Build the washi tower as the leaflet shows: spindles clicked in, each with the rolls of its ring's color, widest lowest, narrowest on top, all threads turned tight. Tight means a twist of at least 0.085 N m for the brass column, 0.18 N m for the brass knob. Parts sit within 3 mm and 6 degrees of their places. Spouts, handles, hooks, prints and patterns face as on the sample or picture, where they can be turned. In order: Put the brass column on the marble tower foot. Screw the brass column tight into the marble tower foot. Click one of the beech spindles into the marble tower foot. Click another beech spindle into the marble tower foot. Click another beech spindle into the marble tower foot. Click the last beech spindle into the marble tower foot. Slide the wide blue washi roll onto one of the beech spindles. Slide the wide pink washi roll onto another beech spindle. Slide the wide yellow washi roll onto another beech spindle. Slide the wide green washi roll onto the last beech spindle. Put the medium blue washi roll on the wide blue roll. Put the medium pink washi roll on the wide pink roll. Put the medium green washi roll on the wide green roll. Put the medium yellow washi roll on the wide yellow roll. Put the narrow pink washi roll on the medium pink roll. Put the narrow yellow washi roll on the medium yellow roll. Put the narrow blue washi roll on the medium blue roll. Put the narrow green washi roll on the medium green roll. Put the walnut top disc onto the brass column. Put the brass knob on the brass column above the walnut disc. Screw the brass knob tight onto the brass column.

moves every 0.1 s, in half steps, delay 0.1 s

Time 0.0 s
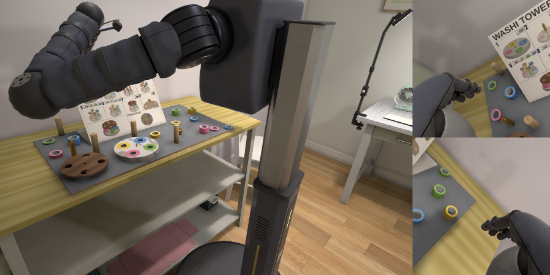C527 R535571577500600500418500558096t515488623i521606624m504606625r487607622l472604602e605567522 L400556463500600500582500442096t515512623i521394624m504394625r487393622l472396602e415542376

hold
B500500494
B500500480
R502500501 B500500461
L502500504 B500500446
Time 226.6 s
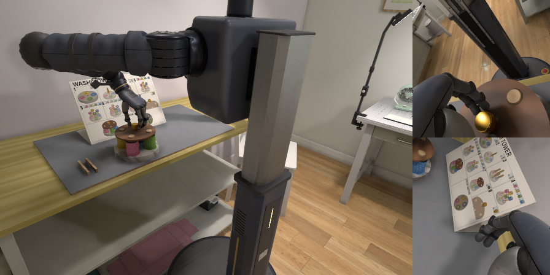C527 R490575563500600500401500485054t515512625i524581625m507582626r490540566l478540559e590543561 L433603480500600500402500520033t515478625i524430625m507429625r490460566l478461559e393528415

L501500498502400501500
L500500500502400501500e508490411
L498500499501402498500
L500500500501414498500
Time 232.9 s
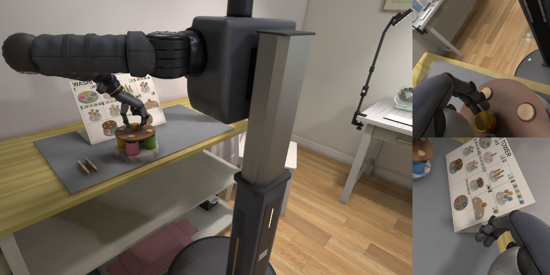C527 R490575563500600500401500485054t515512625i524581625m507582626r490540566l478540559e590543561 L433604480500600499406500466033t515477625i524430626m507429625r490459566l479461559e394527401

L500498500502414501500
L502498501500428500500
L502500501500434500500
Re500498500 L503500499501434498500e511516464
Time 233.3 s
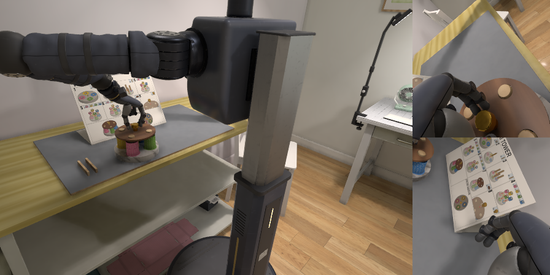C527 R490575563500600500401500485054t515512625i524581625m507582626r490540566l478540559e590543561 L433604480500600500442499418033t515477625i524430626m507429625r490459566l479461559e397525391

L501500498501434498500e513534464
L499500497500434500500t500497500i500503500m500501500e511540474
L497498501500438500500t500494500i500506500m500505500
L496498502500446500500t500494500
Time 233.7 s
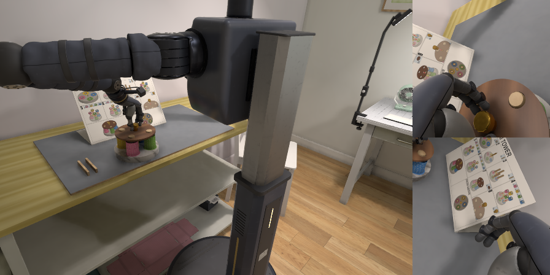C527 R490574563500600500401500485054t515512625i524581625m507582626r490540566l478540559e590543561 L434603479500600500487500401030t515476625i524431626m507429625r490459566l479461559e399532385

L499500502500464500500t500495500i499501500m500505500
L499500502t500498499i499502499m499500500
L497502501499512502500t501494498i499504499m499501499r500500499l500500499
L498502499499538502500t501492498i499505499m500502499r500500497l500500497
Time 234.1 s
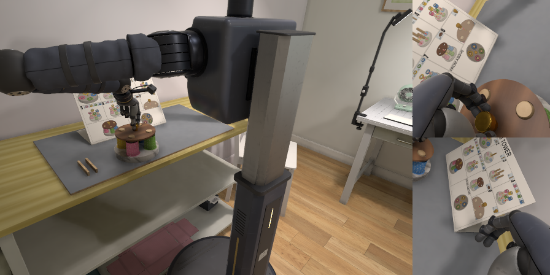C527 R490575563500600500401500485054t515512625i524581625m507582626r490540566l478540559e590543561 L433603480501600500507500400024t515473625i524434625m506433625r490459566l479461559e399533386

L500500500500554500500t500493498i500504499
L499500502501562498500r500500497l501500497
L499500502500564500500t500493498i499505499r500500497
L499500502500566500500t500492498i499505499m500503499l501499498
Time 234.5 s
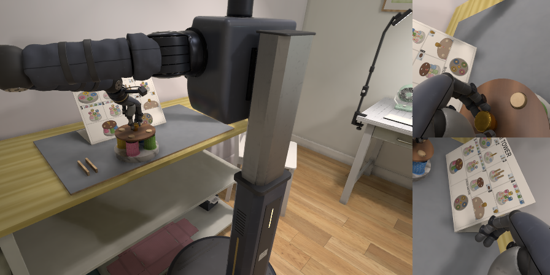C527 R490575563500600500401500485054t515512625i524581625m507582626r490540566l478540559e590543561 L433604480500600499467500405023t515472624i524434625m506434625r490459562l479460556e398530387

L500500500500570500500t500491498i499506499r500500497l500500498
L499500502503572499500l500500498e488496538
L499500502500580500500r500499497l500500498
L502500501500592500500l500499498
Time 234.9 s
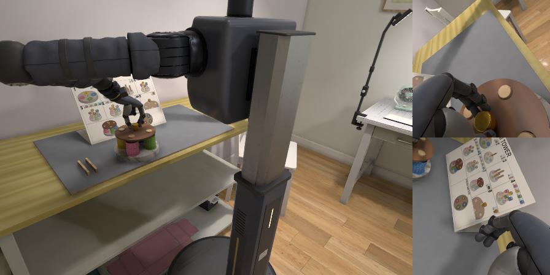C527 R490575563500600500401500485054t515512625i524581625m507582626r490540566l478540559e590543561 L433604480500600500425500434022t515471624i524434626m507434625r490460559l479460553e396530395

L502500501500600500500
L502500501500602500500r500499498l500499499e491508591
L502500501500602500500
L503500499499602502500e501500597
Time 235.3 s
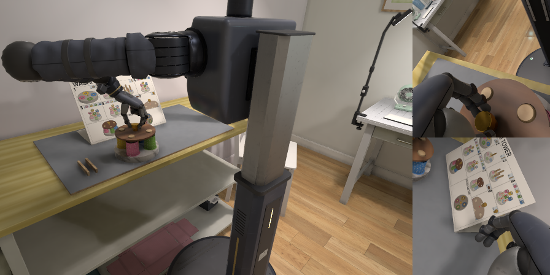C527 R490575563500600500401500485054t515512625i524581625m507582626r490540566l478540559e590543561 L433603480500600501400500501022t515472624i524434626m507434625r490458557l478459552e394532413

L503500499499602502500
L503500499499602502500e511496589
L503500499499602502500e514486584
L501500498499602502500e517478579
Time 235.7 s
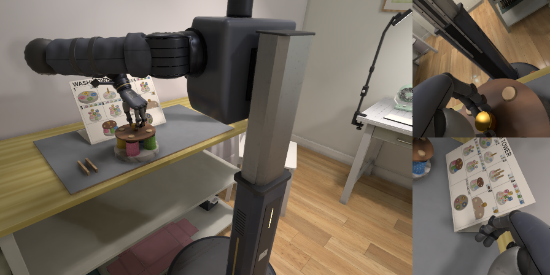C527 R490575563500600500401500485054t515512625i524581625m507582626r490540566l478540559e590543561 L433604480501600501427500569022t515472624i524435626m507434625r490458556l478459551e396530431

L501500498499602502500
L501500498501604503500
L502500497501604503500e517486548
L501500498501602503500
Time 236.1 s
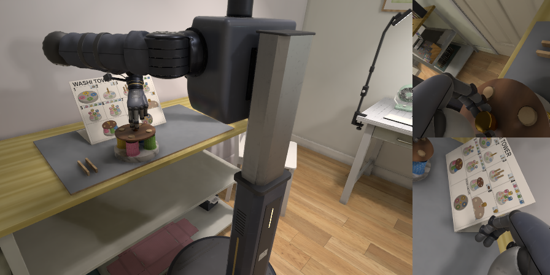C527 R490575563500600500401500485054t515512625i524581625m507582626r490540566l478540559e590543561 L434604480501600501494499600022t515472624i524435626m507434625r490458556l478459551e399528444

L501498498499586502500
L501498498499566502500e509482520
L499500497501540503500e508474517
L499498497502518501500
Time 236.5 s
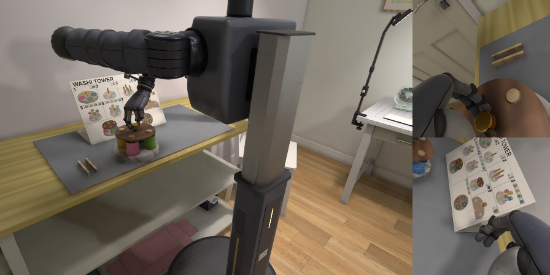C527 R490575563500600500401500485054t515512625i524581625m507582626r490540566l478540559e590543561 L434604480501600500549500587022t515472624i524435626m507434625r490458556l478459551e401523448

hold
hold
L501500498t500491498i499504499r500499500
Lt500496499i500502499m500501499
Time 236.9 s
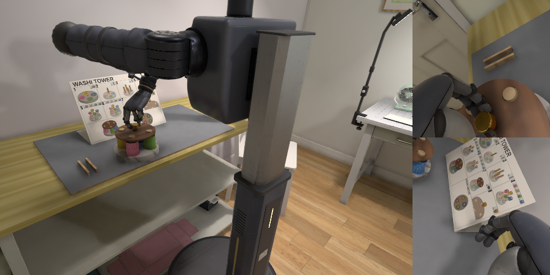C527 R490575563500600500401500485054t515512625i524581625m507582626r490540566l478540559e590543561 L434604480501600500552499585023t515472624i524435626m507434625r490458556l478459551e401523449

Lt500501500i500499500m500499500r500501500
L499500497500496500500t500502500i500498500m500498500r500501500
L499500497500476500500t500503500i500497500m500497500
L500500500500452500500t500503500i500496500m500496500
L499500502500428500500t500503500m500498500
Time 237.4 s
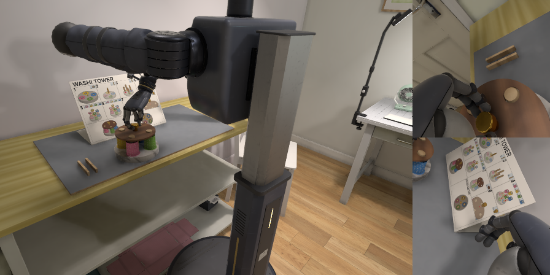C527 R490575563500600500401500485054t515512625i524581625m507582626r490540566l478540559e590543561 L434603479500600500542500591029t515475625i524432626m507432625r490458556l478459551e401524447

L499500502500410500500t500502500i500497500r500501502l500501501
L500500500500400500500t500501500m500499501r500502503l500501504e485514463
L500500500500400500500r500501506l500501503
L500500500500400500500i499500500r500500504l501501505e483510444
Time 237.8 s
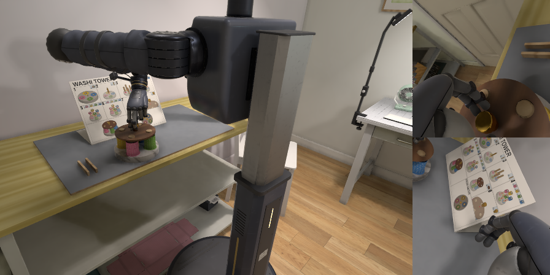C527 R490575563500600500401500485054t515512625i524581625m507582626r490540566l478540559e590543561 L434603480500600500476500597033t515478625i524429626m507429625r490460559l478460554e398528440

L498500499500400500500r500500503l501501504
L498500499501400498500r500500502l501501504e483502426
L498500499501400498500r500500502l500500502
L500498500500400500500r500500502
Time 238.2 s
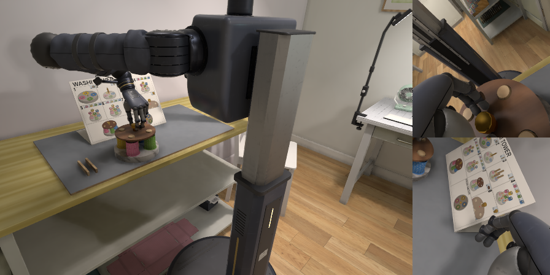C527 R490575563500600500401500485054t515512625i524581625m507582626r490540566l478540559e590543561 L434604480500600500416500554034t515478625i523429626m507429626r491460563l479461559e394529424

L500500500500400500500r500500502e494496411
L499500497502400501500
L498498499502400501500
L501500498500400500500
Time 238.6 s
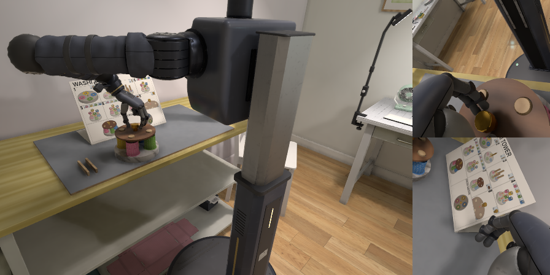C527 R490575563500600500401500485054t515512625i524581625m507582626r490540566l478540559e590543561 L433604480499600500402499482034t515478625i523429626m507429626r491460566l479461559e394528405

L501500498501402498500e513486423
L500500500503414499500
L500500500500426500500
Re500502500 L503500499500432500500e511506464
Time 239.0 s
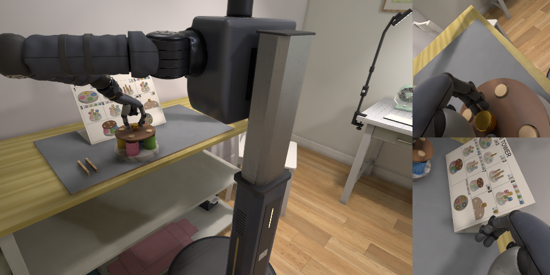C527 R490574563500600500401500485054t515512625i524581625m507582626r490540566l478540559e590543561 L433604480500600500435500424034t515478625i523429626m507429626r491460566l479461559e397526391

L502498501500434500500e513524464
L500500500500434500500e511534467
L498500499500434500500t500495500i500505500m500505500e511540479
L498500499500438500500t500494500i500506500m500506500
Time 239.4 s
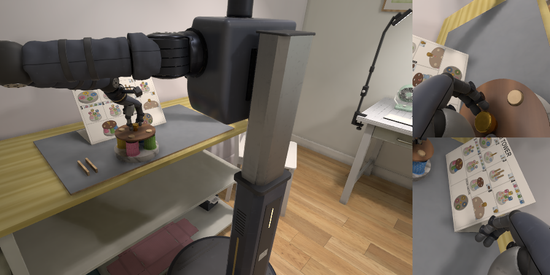C527 R490574563500600500401500485054t515512625i524581625m507582626r490540566l478540559e590543561 L433604479500600500478500403033t515478625i523429626m507429626r491460566l479461559e399532385

L499500502500448500500i500506500m500506500
L499498502502470501500t500499499i500502499m500501499
L499500502502492501500t500496499i500503499m500502499
L498500499500520500500t501490498i500503499m499504498r500500497l500500497
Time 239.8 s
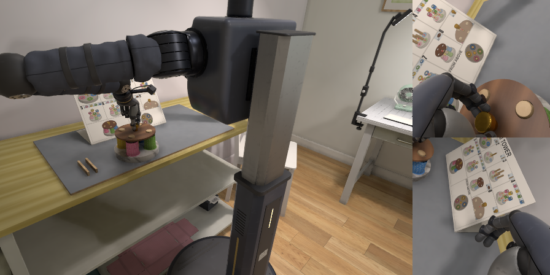C527 R490575563500600500401500485054t515512625i524581625m507582626r490540566l478540559e590543561 L433604480500600500508500400025t515474624i524434625m507434625r491460566l479461559e399535385

L498500499500544500500t501490498l501500497
L500500500500558500500i499505499m500505499r500500497e498478503
L499500502500564500500t500492498r500500497l501499498
L499500502500568500500l500500498
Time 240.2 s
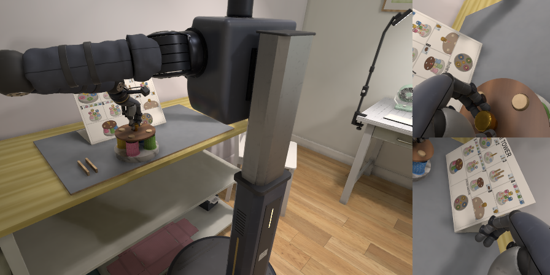C527 R490575563500600500401500485054t515512625i524581625m507582626r490540566l478540559e590543561 L433604479500600500475500403022t516471624i524434625m506434625r491460562l479461556e399531386

L500500500500570500500r499500497l500500498
L500500500500572500500t499491498r499500497l500500498
L500500500500576500500
L502500501500588500500r500499498l500499498
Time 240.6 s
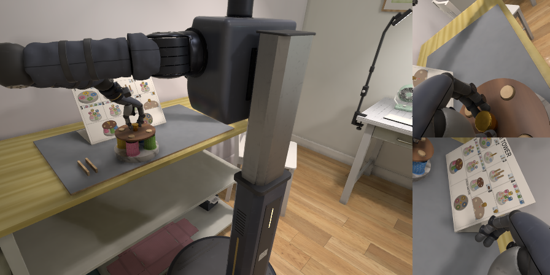C527 R490575563500600500401500485054t515512625i524581625m507582626r490540566l478540559e590543561 L433604480500600500430500428022t516472624i524434625m506435626r490460559l479460554e396531393

L502500501500598500500e485504578
L502500501500602500500
L502500501500602500500m500505498r500499499l500499499
L503500499500600500500e499506593
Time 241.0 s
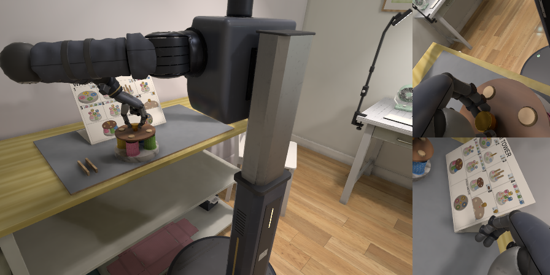C527 R490575563500600500401500485054t515512625i524581625m507582626r490540566l478540559e590543561 L433604480500600500400500492022t515472624i524434625m506435626r490459557l478459552e394533410

L501500498500600500500
L501500498499602502500m500504498r500499499
L503500499499602502500e512490587
L501498498499600502500e515480582
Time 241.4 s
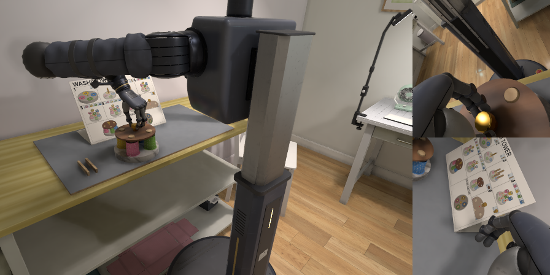C527 R490575563500600500401500485054t515512625i524581625m507582626r490540566l478540559e590543561 L434604480500600500422500562022t515472624i523435625m507435625r490458556l478459551e395533429

L501498498500600500500
L501500498500602500500e517486560
L501500498500602500500
L501498498501600503500e517470548
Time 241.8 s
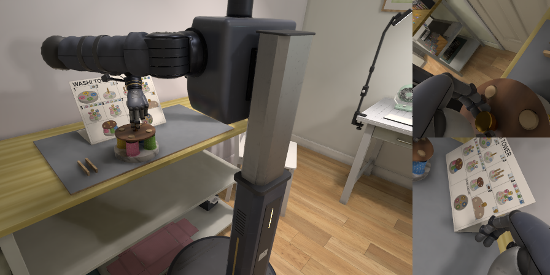C527 R490575563500600500401500485054t515512625i524581625m507582626r490540566l478540559e590543561 L434604480501600500486500599022t515472624i523435625m507435625r490458556l478459551e399530442

L501498498501594503500e515456540
L499500497500576500500
L499498497500552500500
L499498497500524500500
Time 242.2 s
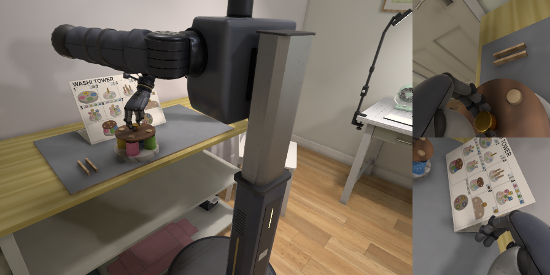C527 R490575563500600500401500485054t515512625i524581625m507582626r490540566l478540559e590543561 L434604480500600500546499589022t515472624i523435625m507435625r490458556l478459551e401524448

hold
hold
L501500498500500500500t500491498i500503499r500499500
Lt500496499i500501499m500502499
Lt500501500i500499500m500499500r500501500
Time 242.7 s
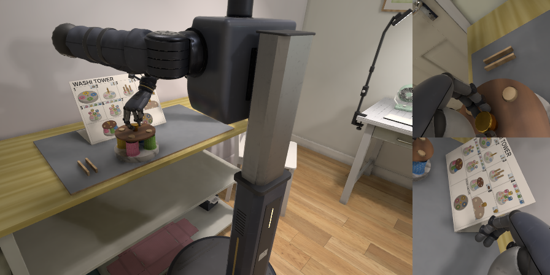C527 R490575563500600500401500485054t515512625i524581625m507582626r490540566l478540559e590543561 L434604480500600500553500585023t515473625i524434625m507435625r490457556l478459551e401524448

L498500499500496500500t500502500i500498500m500498500r500501500
L500500500500476500500t500503500i500497500m500497500
L500500500500452500500t500503500i500496500m500496500e499504494
L500500500500428500500t500503500
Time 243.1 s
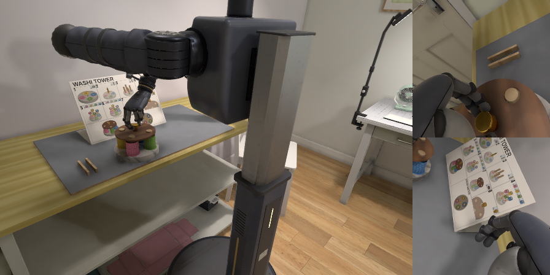C527 R490575563500600500401500485054t515512625i524581625m507582626r490540566l478540559e590543561 L434604479500600500537500593029t515476625i524431625m507432625r490458556l478459551e401524448

L500500500500408500500m500498500r500500503l500501501
L500500500500400500500t500501500i500499500m500499500r500501504l501502505e483514459
L498500499500400500500m500499500r500501507l500501504
L500500500501400498500l500501503e483510444
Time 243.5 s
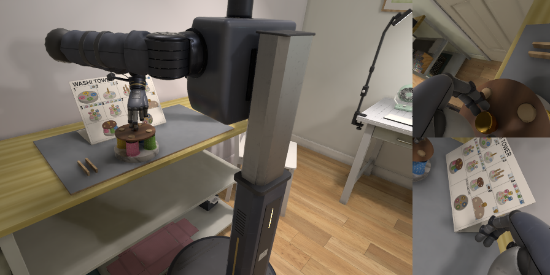C527 R490575563500600500401500485054t515512625i524581625m507582626r490540566l478540559e590543561 L434604480499600500467500594033t515478625i524429625m507430625r490459561l478460555e398528440

L500500500501400498500r500500504l500500502
L497500501500400500500t500499500
L498500499500400500500r500500502l501500502e486502421
L498498499501400498500
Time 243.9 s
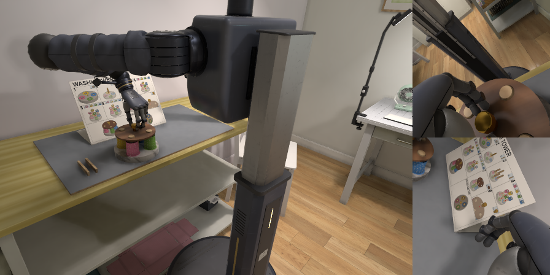C527 R490575563500600500401500485054t515512625i524581625m507582626r490540566l478540559e591543561 L433604480500600500411500546033t515477625i524429625m507429625r490459565l478460557e394529424

L500500500501400498500l500500502
L501500498500400500500e499496410
L499500497500400500500
L498498499502400501500
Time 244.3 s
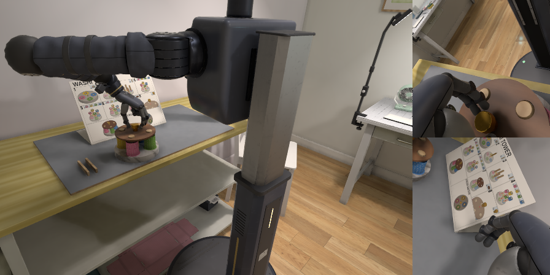C527 R490575563500600500401500485054t515512625i524581625m507582626r490540566l478540559e590543561 L433604480500600500404500473033t515477625i524429625m507429625r490460566l478460559e394528405

L500498500502404501500e513488423
L501500498500414500500
L501500498500426500500
L503500499501432498500
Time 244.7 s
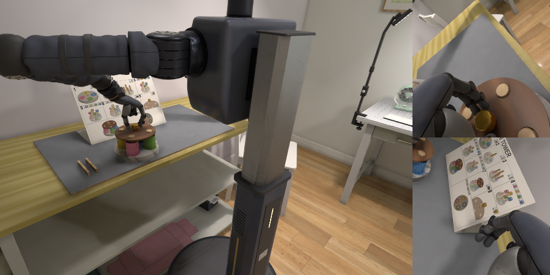C527 R490575563500600500401500485054t515512625i524581625m507582626r490540566l478540559e590543561 L433604479499600500439499421033t515477625i524429625m507429625r490460566l478460559e397527391

Re500500500 L502500501501434498500e512520465
L500500500500432500500e513538468
L498500499500432500500t500495500i500504500m500504500
L498498499500438500500t500494500e506530490
